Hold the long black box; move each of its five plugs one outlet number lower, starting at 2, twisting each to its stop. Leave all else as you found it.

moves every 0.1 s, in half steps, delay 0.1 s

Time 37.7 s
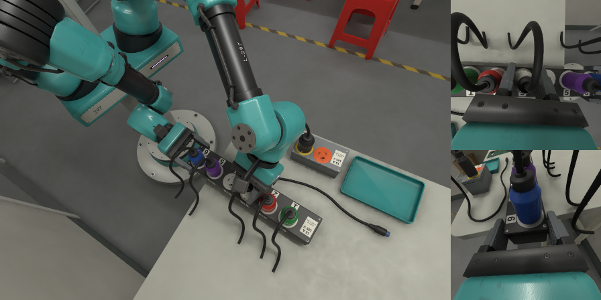C564 R459656316579524443442500419070 L490644288460579454424500566038

hold
hold
L506496508
L515484519
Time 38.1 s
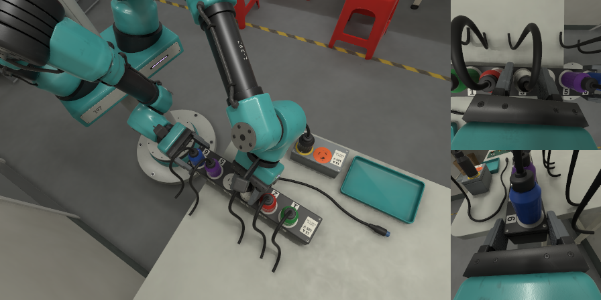C564 R459656316579524444442500419070 L490643288460579454425500566044

L524468534
L527458551500498500500
L506460560500496500503
L464480560
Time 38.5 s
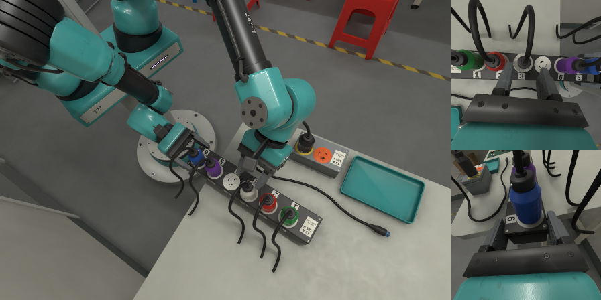C564 R459656316579524444442500419070 L495636297460579453424500565044

L433496553502498501500
L423502551502496499500
L429504544
L446504535
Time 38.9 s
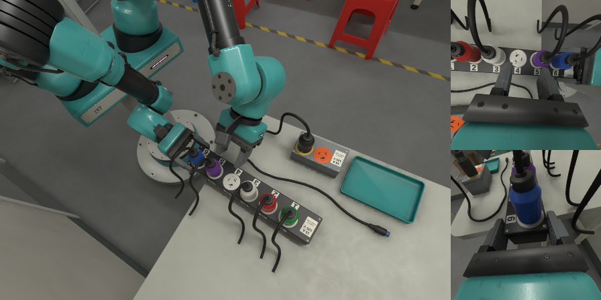C564 R459656316579524444442500419070 L481635309462580453422500563047

L469504520
L487500509
L498500501
hold
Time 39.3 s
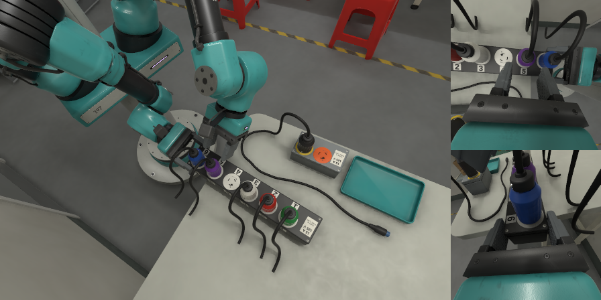C564 R459656316579524444442500419070 L475635313462580453422500563047

hold
L491510489500498500500
L479524477
L473532469
L474532468
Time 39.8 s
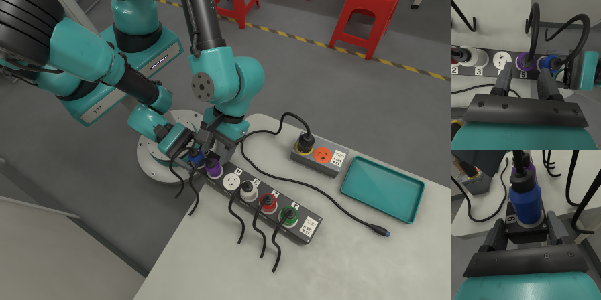C564 R459656316579524444442500419070 L473638310462580453422500563047

L477528472
L483520480
L491510489
hold
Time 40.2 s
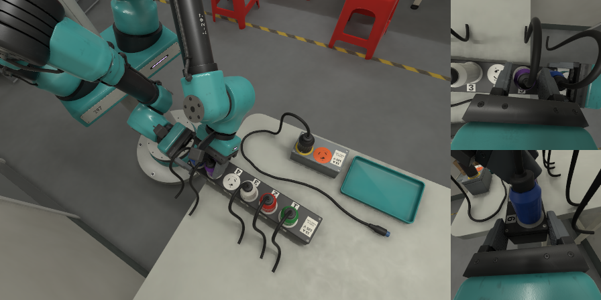C564 R459656316579524444442500419070 L468644304462580453422500562047

hold
L502500501500500500480
hold
hold
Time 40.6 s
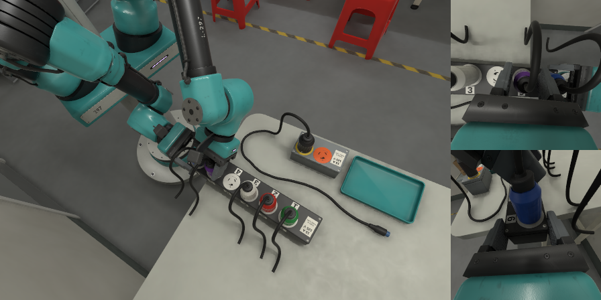C564 R459656316579524444442500419070 L468644304463580453422500562043

hold
hold
hold
L501500498500486500500
L502500499500470500500
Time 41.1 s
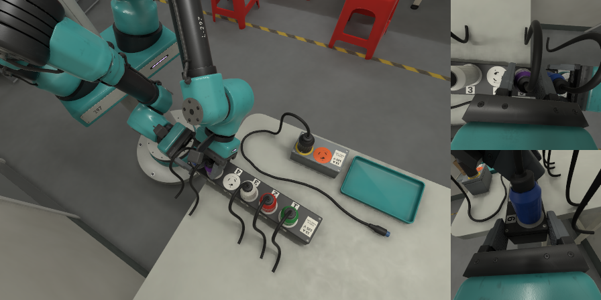C564 R459656316579524444442500419070 L468644304462580453422500562037

L503500497500464500500
L504500499500462500500
L504500499500460500500
L504500499500464500500
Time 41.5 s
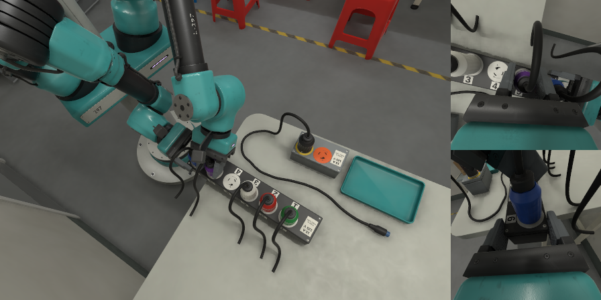C564 R459656316579524444442500418070 L468644303475580445409500542037

L502498499500478500500
L500494500
L500490500
L500488500
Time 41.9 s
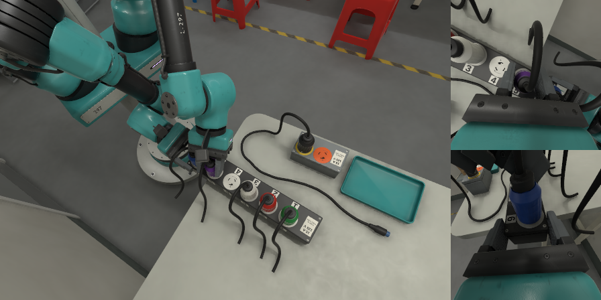C564 R459656316579524444442500418070 L469644303484580442404500527037

L500492500
hold
L500498500
hold
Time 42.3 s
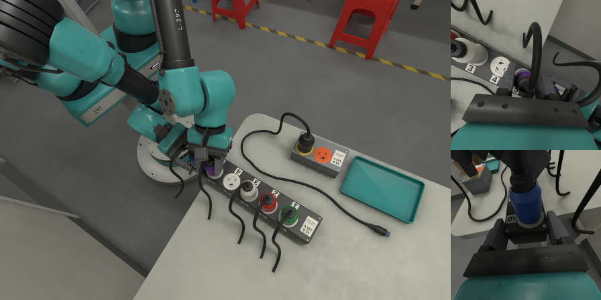C564 R459656316579524444442500418070 L469642303484580442404500527037

L500498500
L500490500
L502482501
L508476494
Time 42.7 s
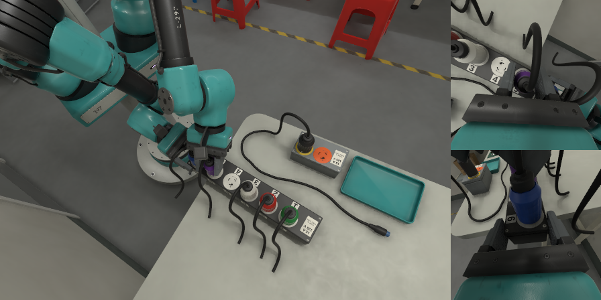C564 R459656316579524444442500418070 L469640303484580442404500527037

L518476487500502500500
L528484481
L534496476
L537502473500502500500
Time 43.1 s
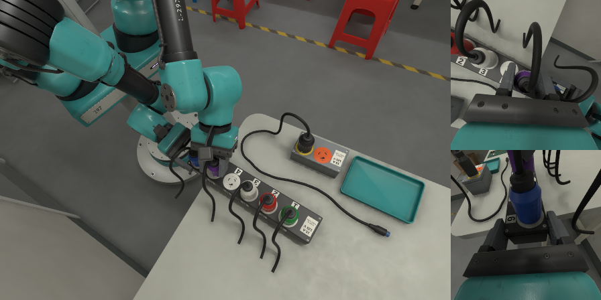C564 R459656316579524444442500418070 L474637300484580442404500528037

L536504477
L525508486
L511512491
L503508497
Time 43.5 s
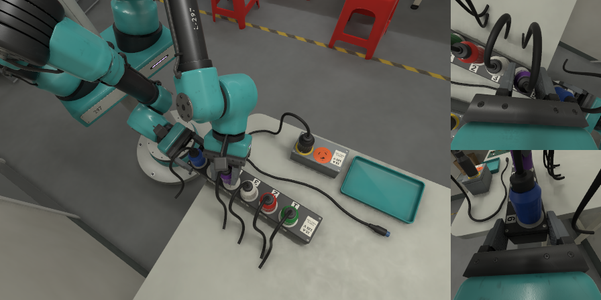C564 R459656316579524444442500418070 L480638296483580442404500529037

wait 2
L500500500
hold
L501502498
L501506498
L502510501
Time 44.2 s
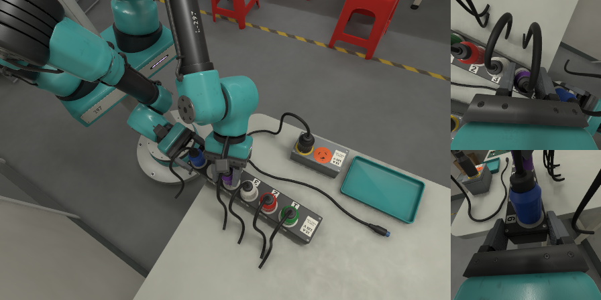C564 R459656316579524444442500418070 L480639295483580442404500528037

L502514501
L500518500
L500518500
L500514500
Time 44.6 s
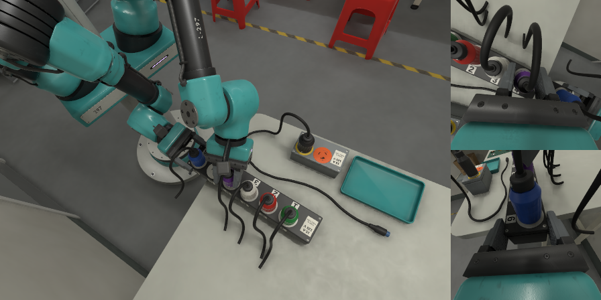C564 R459656316579524444442500418070 L480642295483580442404500529037

L500512500500504500500
L498508499500516500500
L496506501500530500500
L496506501500538500500
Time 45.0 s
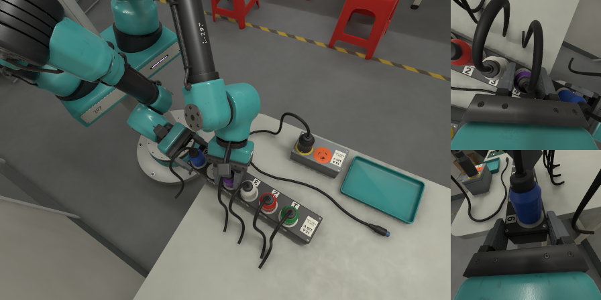C564 R459656316579524444442500418070 L480644295480580443406500533037

L496506501500540500500
L496506501500540500500
L496504501500536500500
L498500501500524500500
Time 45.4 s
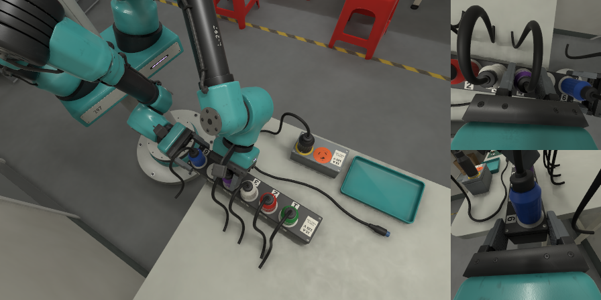C564 R459656316579524444442500418070 L479644296465580451418500558037

L498496499
hold
hold
L500496500500502500510
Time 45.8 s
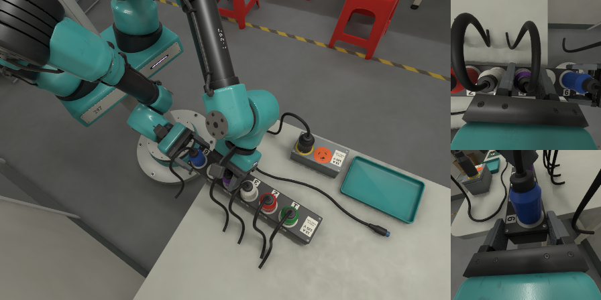C564 R459656316579524444442500419070 L479644296461580455424500565037

L500496500500502500507
hold
hold
L505494506
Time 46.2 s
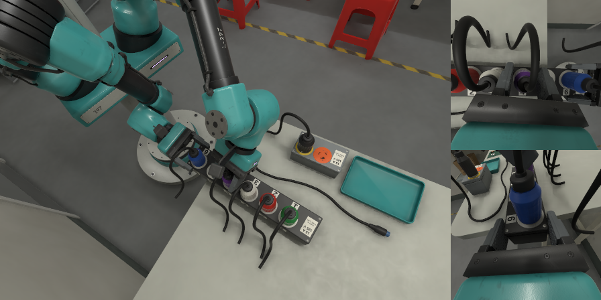C564 R459656316579524444442500419070 L479644296461580455425500566044

L515482519
L523468536500498500500
L527456551
L506460558500498500503
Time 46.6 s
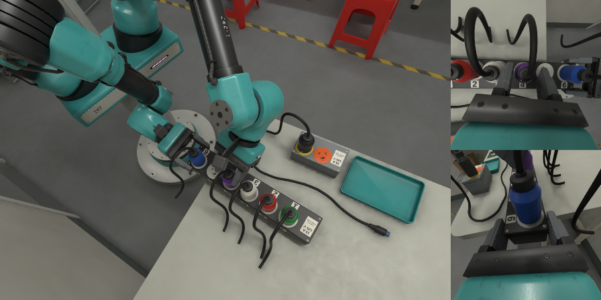C564 R459656316579524444442500419070 L482640300461580455424500565044

L464480558500498500500
L432496555500498500500
L423504551502496499500
L432504543
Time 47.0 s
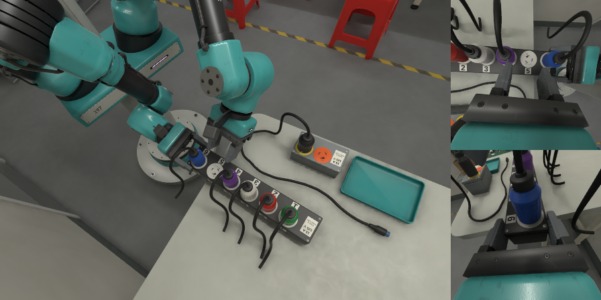C564 R459656316579524444442500419070 L476635313462580454423500564047

L447502533
L469502520
L487500509
hold
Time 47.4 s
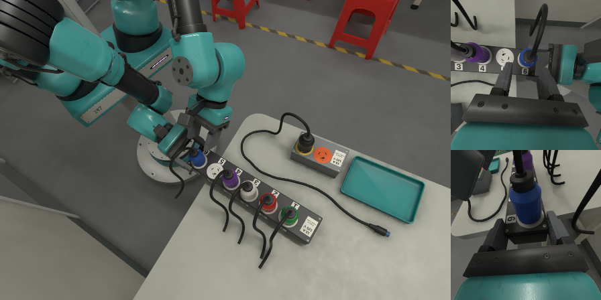C564 R459656316579524444442500419070 L464635320463581454422500563047

hold
L491512489
L479526477
L473534469
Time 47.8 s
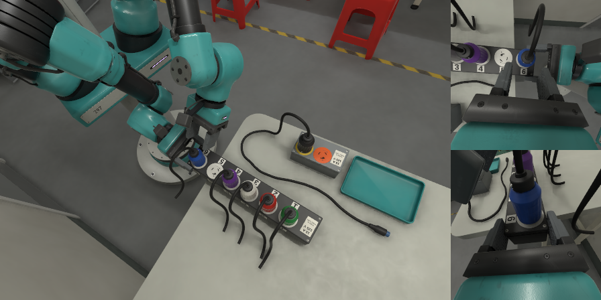C564 R459656316579524444442500419070 L463636320463581454422500563047

L474532468500498500500
L479526473
L483520480
L493510490
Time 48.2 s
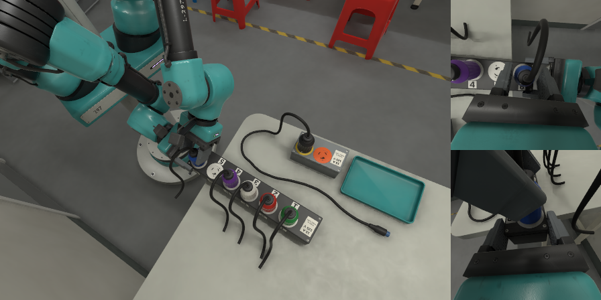C564 R459656316579524444442500419070 L457643313463581454422500563047

hold
L500500500
L500500500500500500480
hold
hold
